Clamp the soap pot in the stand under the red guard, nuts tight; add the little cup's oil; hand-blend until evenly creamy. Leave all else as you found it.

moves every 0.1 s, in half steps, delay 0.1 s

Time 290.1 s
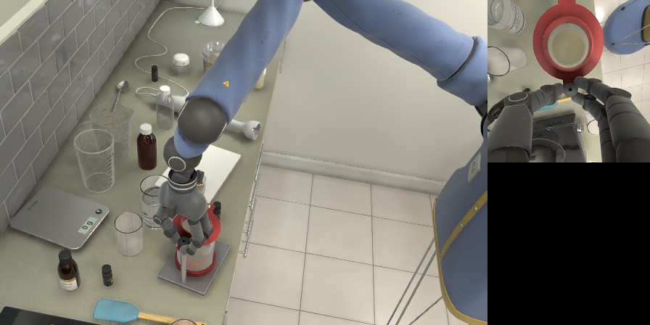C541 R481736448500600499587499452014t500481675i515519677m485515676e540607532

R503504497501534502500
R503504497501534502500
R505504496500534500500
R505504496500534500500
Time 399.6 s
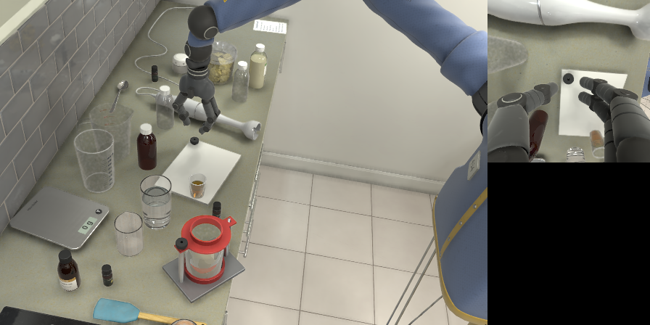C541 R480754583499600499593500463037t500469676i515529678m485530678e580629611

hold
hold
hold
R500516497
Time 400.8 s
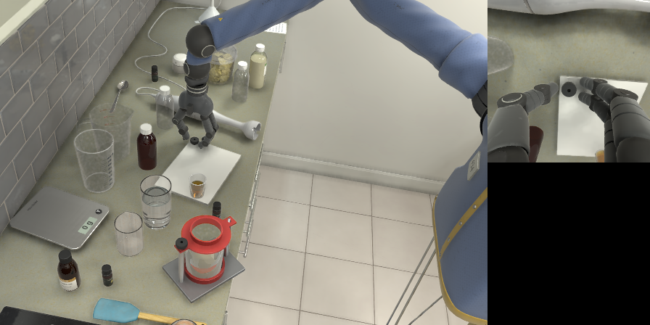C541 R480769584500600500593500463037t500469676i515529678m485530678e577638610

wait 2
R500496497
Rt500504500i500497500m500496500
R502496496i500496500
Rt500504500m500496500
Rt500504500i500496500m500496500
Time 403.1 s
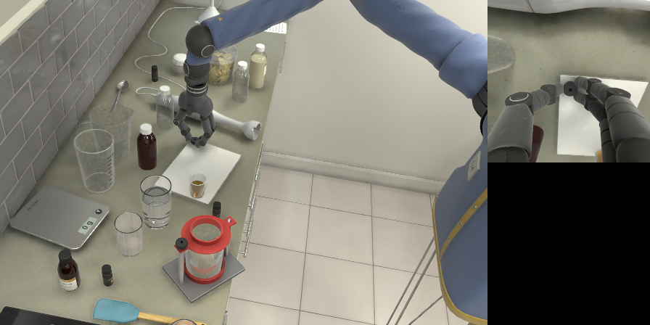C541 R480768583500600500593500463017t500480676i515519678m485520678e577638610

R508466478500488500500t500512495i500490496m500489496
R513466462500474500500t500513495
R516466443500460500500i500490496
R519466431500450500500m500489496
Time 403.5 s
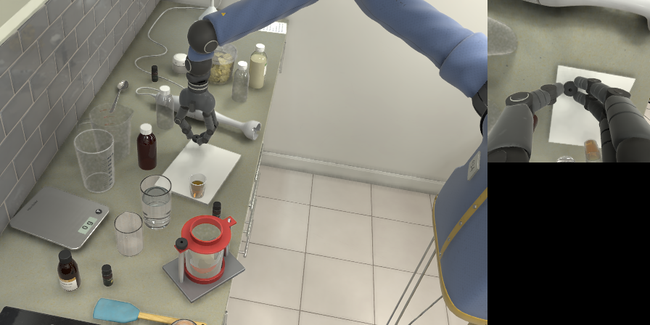C541 R481762578499600500597501475016t500481676i515519678m485520678e578634610

R519468425500444500500t500514495i500489496m500488496e488470482
R521468424500444500500t500515494e485470479
R522468423500446500500e484472477
R522468423499446498500e488470479
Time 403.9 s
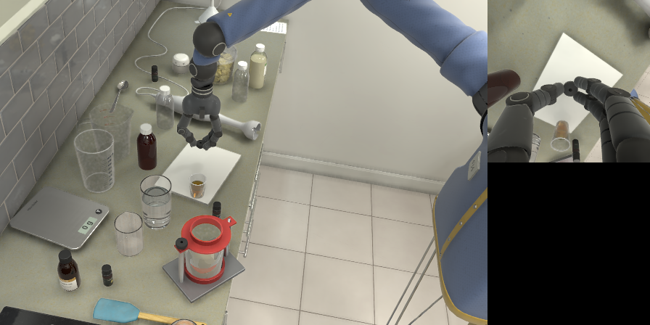C541 R485756563499600500599501515016t500481676i515519678m485520678e577627607

R521470424499444498500
R521470424500444500500
R522472423500446500500
R522470423499446498500
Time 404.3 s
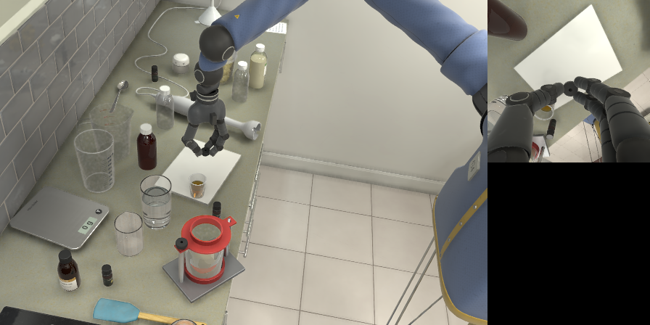C541 R490750547499600500585501553016t500481676i515519678m485520678e575620602

R522470423499446498500
R522472423499444498500e481470467
R521472424500444500500e481468464
R521472421500446500500e480470462
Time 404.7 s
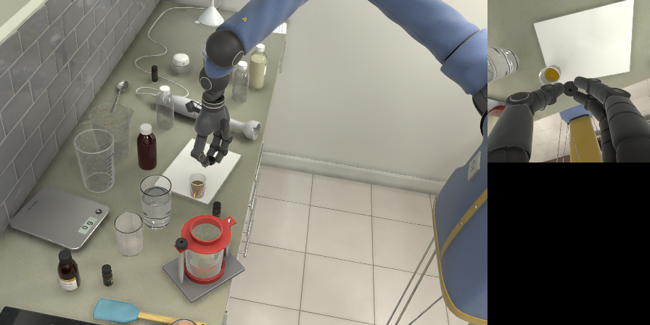C541 R494745531500600499557501582016t500481676i515519678m485520678e571614596

R522474423500446500500
R522472423499446498500
R522472423499446498500
R521472421500444500500
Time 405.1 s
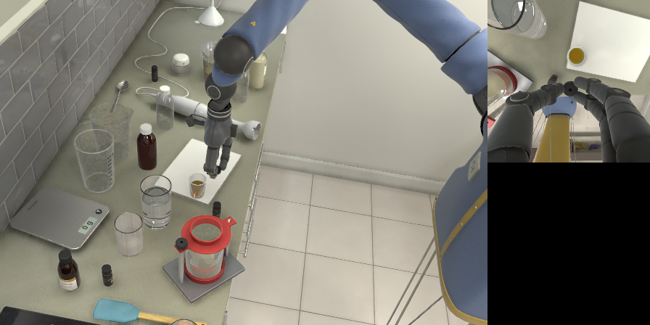C541 R499740515501600500520500598016t500481676i515519678m485520678e567606588

R521472421500444500500
R521472421500446500500e482470453
R522474423499446498500e484470451
R522474423499446498500e484472451
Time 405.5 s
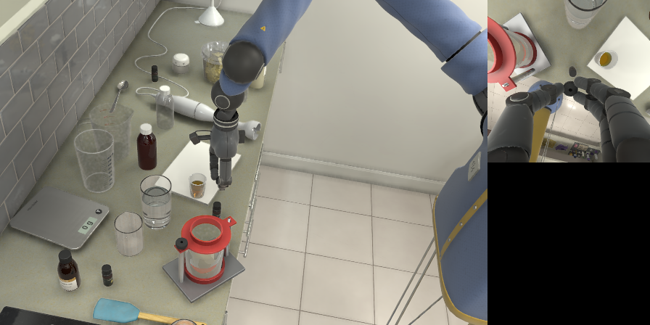C541 R503734499500600500479500598016t500481676i515519678m485520678e563600578

R521472424500446500500
R522472423500444500500
R524472422499444498500
R521474424499448498500
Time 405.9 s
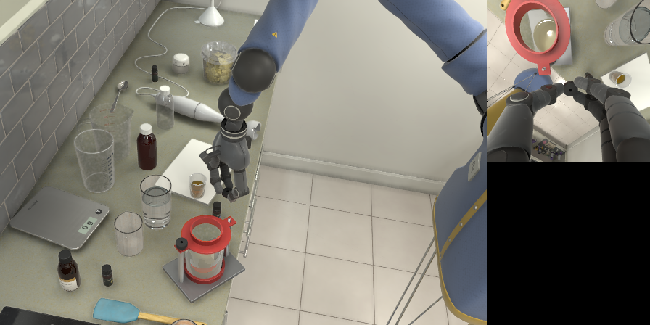C541 R507729483501600500442500582016t500481676i515519678m485520678e560593566

R517480438500458500500
R512484454500468500500
R508488475500482500500
hold
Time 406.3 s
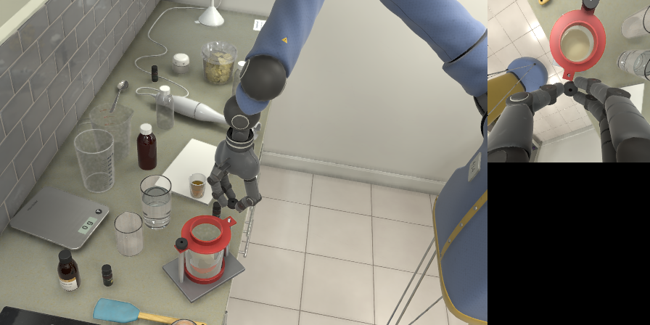C541 R510725472501600501421500562016t500481676i515519678m485520678e558588557

hold
hold
hold
R502498496
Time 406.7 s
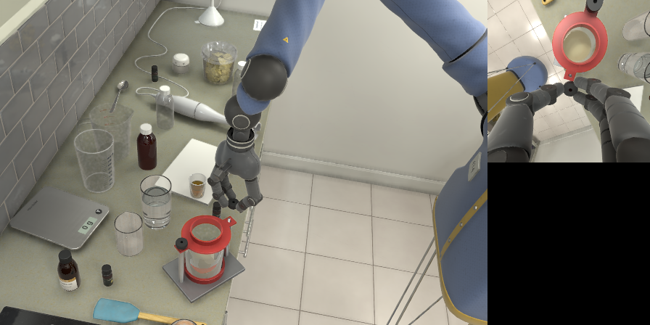C541 R510725472501600500421500561016t500481676i515519678m485520678e558588556

hold
hold
hold
R497510493e492508493
R493524485e483518488
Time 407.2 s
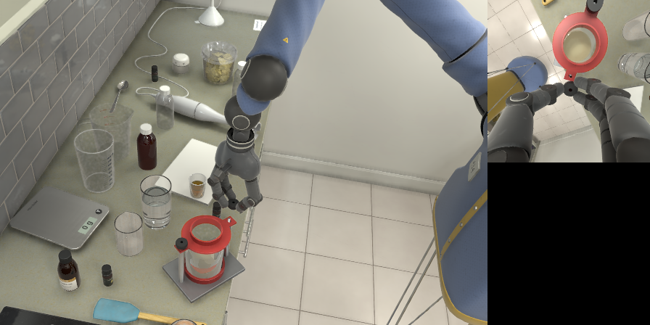C541 R510725471501600500421500561016t500481676i515519678m485520678e558588556

R493532485e478524489
R497532490e482524497
R501520494e490516500
R502506496498500501500e497508503
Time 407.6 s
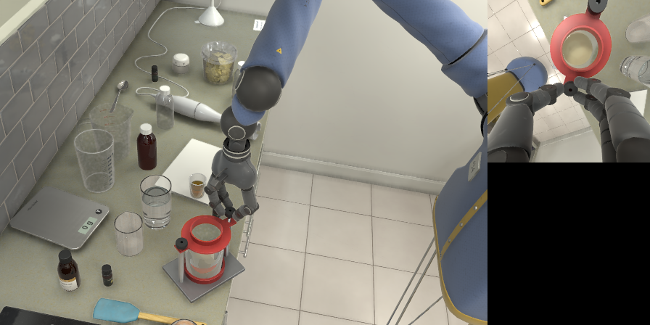C541 R509732469501600500421501561016t500481676i515519678m485520678e555591553

Re500504503
hold
R502498499
R502500499
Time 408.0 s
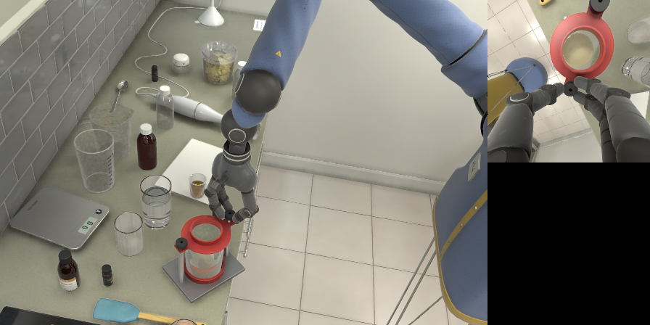C541 R509733469501600500421501561016t500481676i515519678m485520678e555592553

R502504499
R502508499
R502508496
R502506496
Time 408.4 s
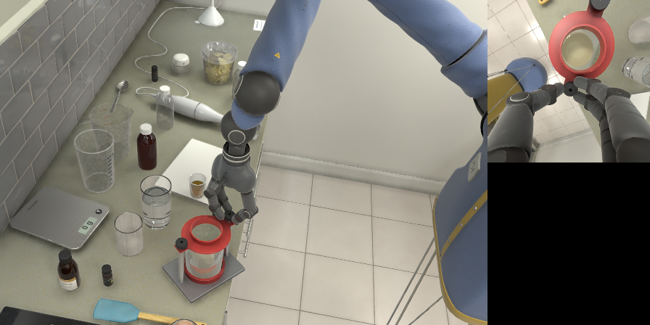C541 R509734469501600500421501561016t500481676i515519678m485520678e554592553

R502506496t500514495m500487495
R503506497
R503496497
hold
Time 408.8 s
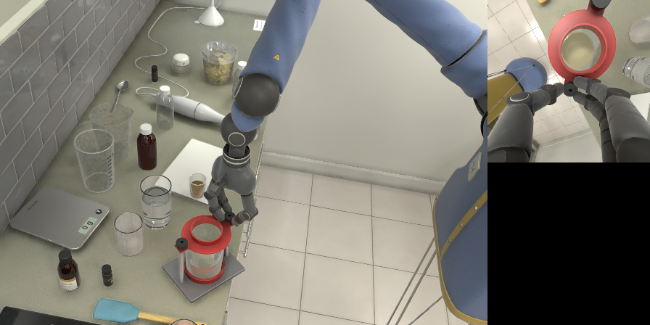C541 R509735469501600500421501561015t500480676i515518677m485519677e554593553

R500498497
hold
hold
hold
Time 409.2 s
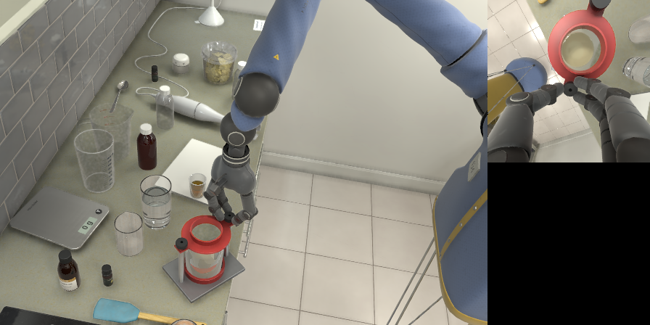C541 R509735469501600500421501561016t500480676i515518677m485519677e554593553

R502498496500534500500
R502498496500570500500
R502498496500586500500
R500498497500586500500e491528515
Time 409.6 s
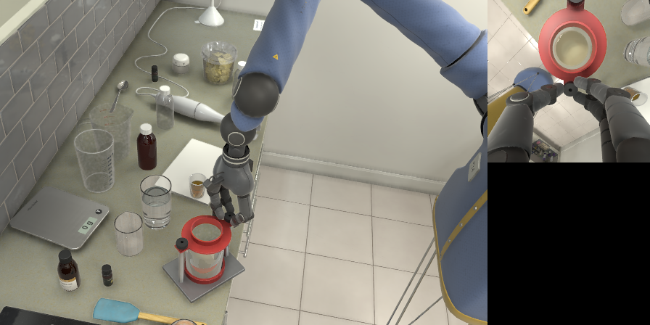C541 R509735469501600500444501583016t500481676i515518677m485519677e553596555

R502498496500586500500
R502498496500580500500t500511496i500492498m500491497
R502498496500552500500t500504499i500497499m500497499
Rt500499500i500501500m500501500
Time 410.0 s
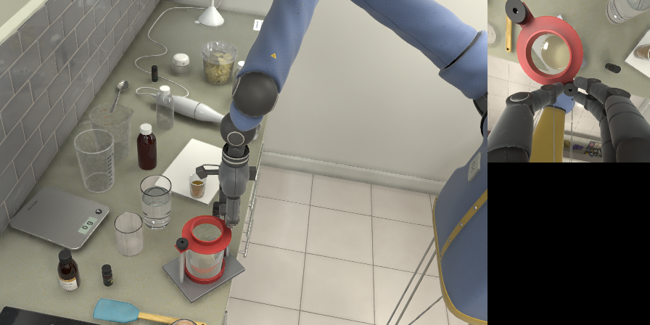C541 R508735469500600499500501600016t500480676i515519678m485520678e552601558

Rt500498500i500502500m500502500
Rt500497500i500503500m500503500
Rt500496500i500503500m500503500
Ri500503500m500503500
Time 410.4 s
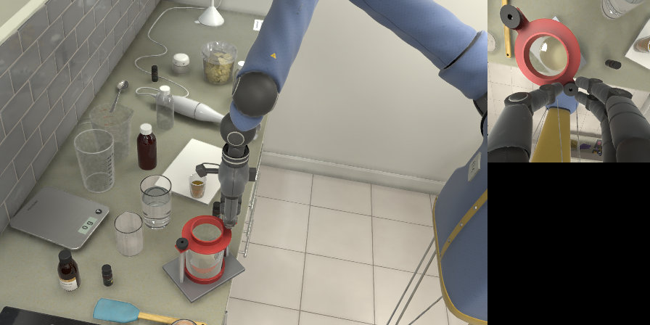C541 R508735469500600499503501600022t500478677i515521678m485523678e551602559

hold
Ri500502500m500500499
Rt500499500i500500499m500499500
R502494499i500501500
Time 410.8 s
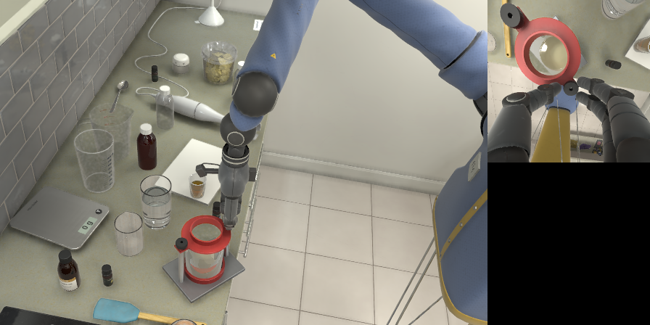C541 R508735469500600499503501600027t500475677i515524678m485524677e551602559

R502482499t500499500m500500501
R502470496
R502476496m500501500
hold
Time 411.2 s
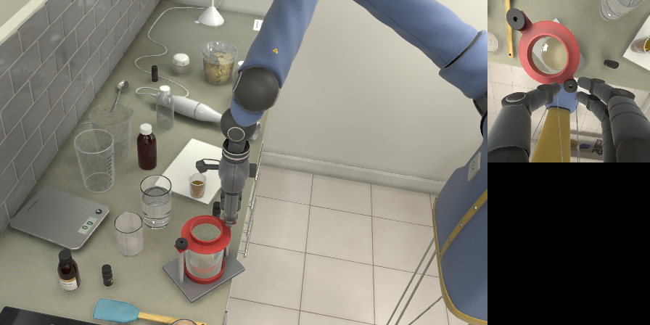C541 R508731469500600499503501600028t500474677i515525678m485524678e552600559

hold
hold
hold
Rt500505500i500496500m500496500
Rm500495500
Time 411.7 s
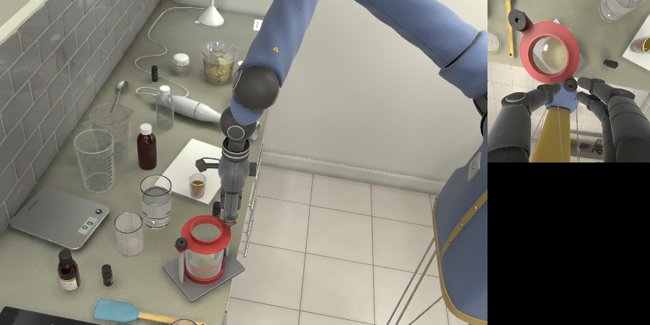C541 R508731469500600499503501600028t500474677i515525678m485525678e553600559

Rt500505500i500496500
Rt500505500i500496500m500495500
Rt500505500i500496500m500495500
Rt500505500i500496500m500495500
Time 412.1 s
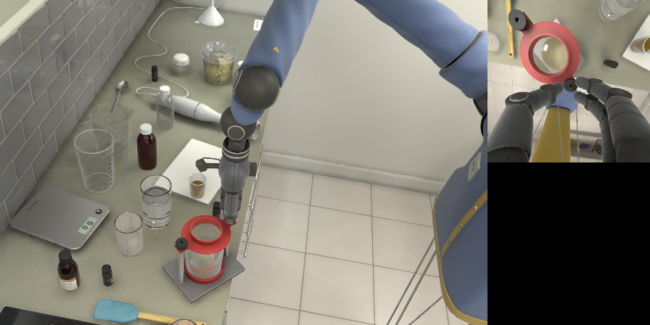C541 R508731469500600499503501600018t500480677i515520678m485520678e553600559

Rt500505500i500496500m500495500
Rt500505500i500496500m500495500
Rt500505500i500496500m500495500
Rt500505500i500495500m500495500
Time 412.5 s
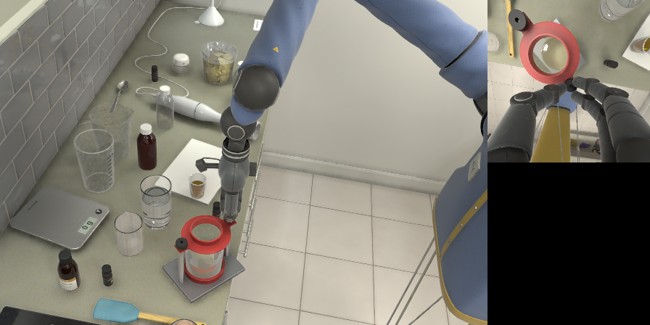C541 R508731469500600499503501600006t500486677i515516678m485514678e553600559

Rt500505500i500495500m500495500
Ri500495500m500495500
R503498497i500495500
R503502497t500502499i500499499m500498499
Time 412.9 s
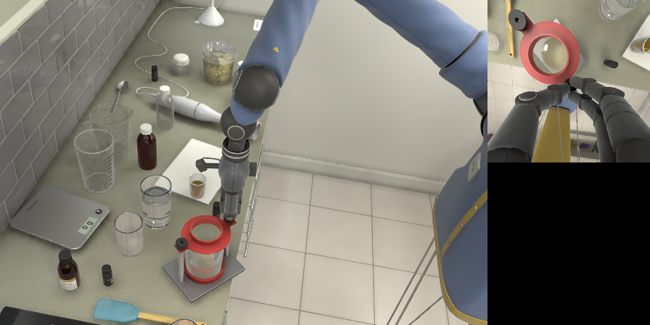C541 R508731469500600499503501600000t500491677i515510678m485509678e553600559

R503506497500508500500t500504498i500498499m500497499
R500508497500542500500t500509497i500496498m500494498e494516502
R500506497500578500500t500509496i500495498m500494498
R499506498500598500500
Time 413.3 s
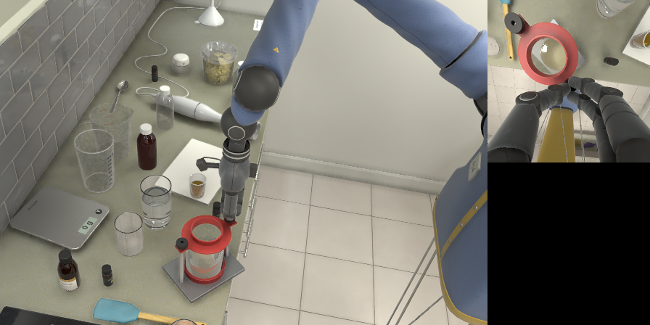C541 R508731469500600499515501599000t500492677i515508677m485507677e552600559

R501506502500602500500i500497499
R501504502502602499500e492532512
R501504502502604499500
R501504502503604500500
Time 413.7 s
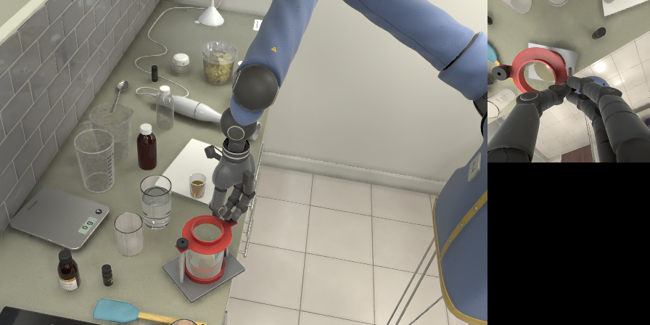C541 R508732469500600499576501565000t500493676i515506676m485505677e551607562

R501504502501602502500e492532512
R503504500500602500500
R503504500500604500500e493526508
R502504499502604499500
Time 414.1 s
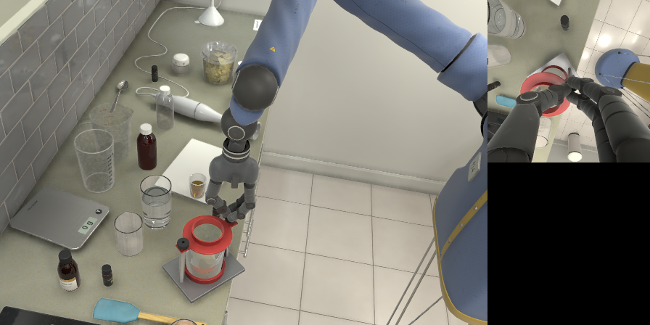C541 R508732470499600499600501497000t500493676i515506677m485506677e550612565

R503504497502602499500
R503504497500602500500e493530508
R502504496500602500500
R502504496500604500500
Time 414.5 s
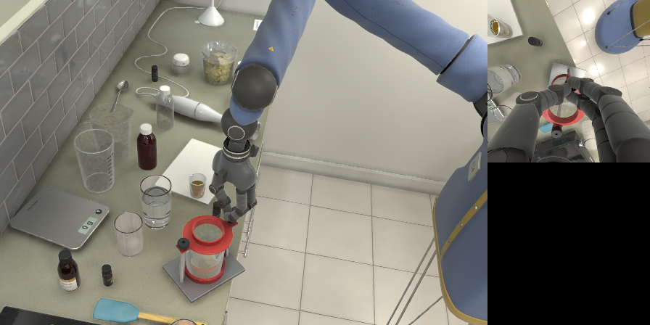C541 R508732470499600500571500430000t500493676i515506677m485505677e549617566

R503504495500604500500e493528503
R503504495500602500500
R502504493500598500500e501490494
R502504493500596500500e502484493
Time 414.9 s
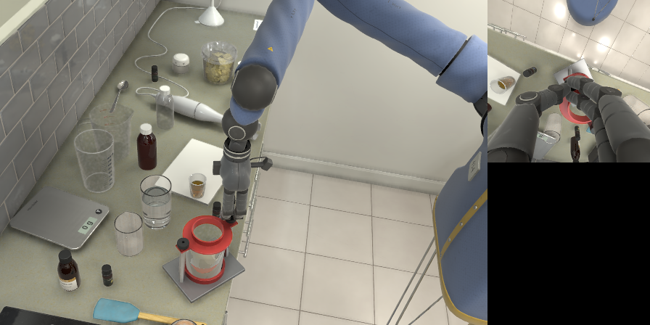C541 R508732471499600501505501400000t500492677i515506677m485505677e548621567

R504504492500598500500
R504504492497598500500e496526508
R501504494497568500500
R501504494500530500500
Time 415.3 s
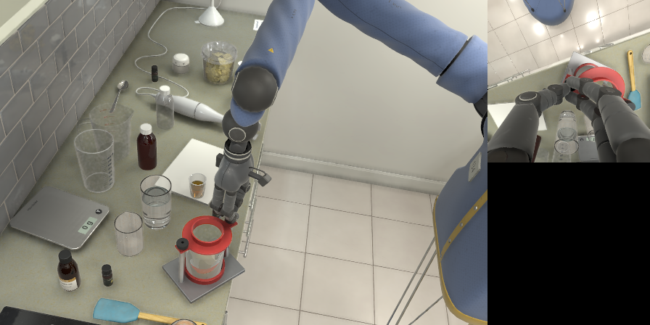C541 R509732470500600501440501420000t500491677i515505676m485504676e548620566

hold
hold
R501498494e503496503
R501494494497494500500t500506497i500501500m500500499e508476501
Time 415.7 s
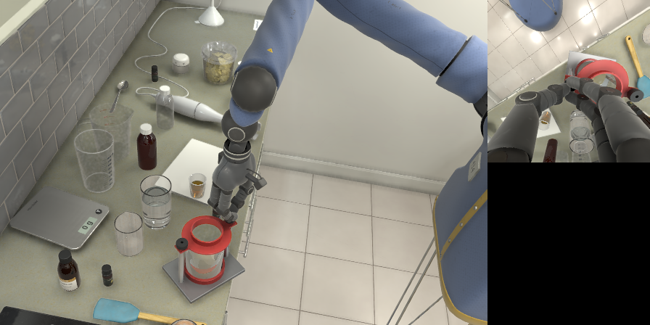C541 R509732470500600502430501429000t500491677i515505676m485504676e547620566

R501494494498466501500t500498499i500506501m500506501e511460494
R501494494498434501500t500491500i500510502m500511502
R502496496500414500500t500490500i500510501m500511501e506476495
R499498498500406500500m500508501
